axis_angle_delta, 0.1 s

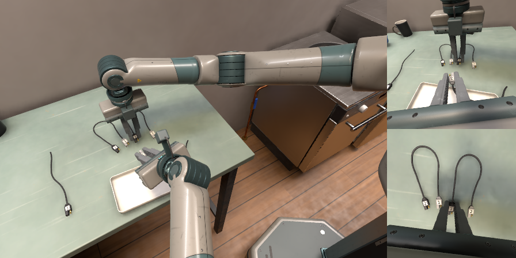R 757 -291 24, 0 -1 -100, -84 -54 1, 16. L 699 -185 69, 59 -56 -58, -69 -73 0, 16. Camera 515 199 658, 5 -64 -77, -100 -6 -2

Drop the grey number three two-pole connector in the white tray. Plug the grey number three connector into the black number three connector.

right position: 0.0 0.0 0.0; gripper: 0.0
left position: 1.1 -2.7 -0.5; rotation: -0.04 0.03 -1.00 10.5; gripper: 0.0
